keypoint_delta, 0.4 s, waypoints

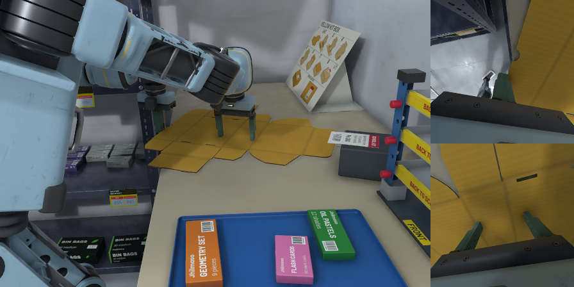R 44 438 1074, 5 99 12, -92 0 38, 90. L -201 443 1165, -1 100 1, 93 1 -36, 0. Base. Camera 454, -2 40 92, 100 5 0

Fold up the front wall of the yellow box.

R500506500500500499500500499 L504496499499499501499499501 B500500500
